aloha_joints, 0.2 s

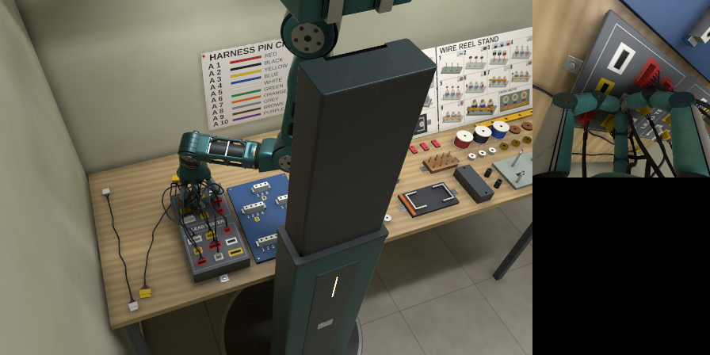R joints -56 -3 90 -22 -74 -120, 245 226 833, -25 0 -97, -97 0 25, 13, tips 0 -11 136, 15 9 137, -13 8 136. Torso joints 829. Base. Camera -630 386 1924, 61 -26 -75, -38 -93 2
[-0.975, -0.055, 1.579, -0.385, -1.286, -2.102, 0.09, 0.000, -0.011, 0.136, 0.015, 0.009, 0.137, -0.013, 0.008, 0.136, 0.829, 0.000, 0.000, 0.000]

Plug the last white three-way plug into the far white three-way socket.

[-0.981, -0.055, 1.528, -0.399, -1.237, -2.071, 0.06, 0.000, -0.011, 0.136, -0.012, -0.007, 0.111, 0.012, -0.007, 0.113, 0.828, 0.000, 0.000, 0.000]
